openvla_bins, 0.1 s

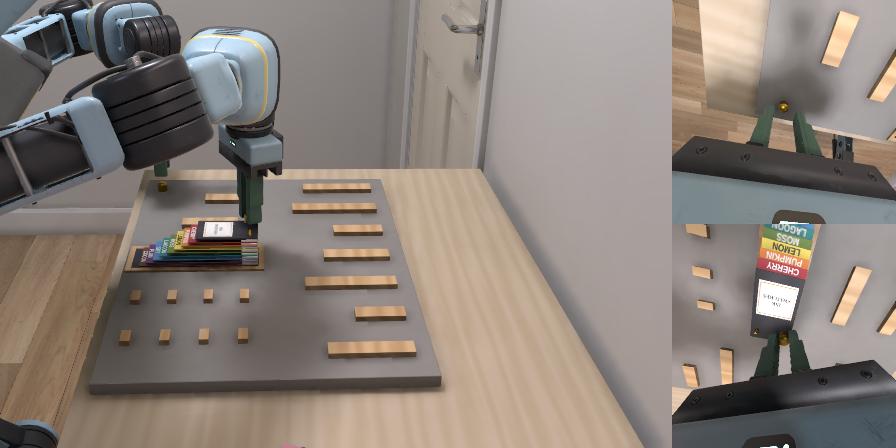R -122 -18 1232, -3 90 43, -49 -39 78, 15. L -287 -98 1430, -1 90 44, 8 44 -89, 28. Base. Camera 1410, 3 -90 -44

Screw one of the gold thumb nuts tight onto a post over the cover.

128 128 128 127 170 148 21 128 128 128 128 128 128 65 128 128 128
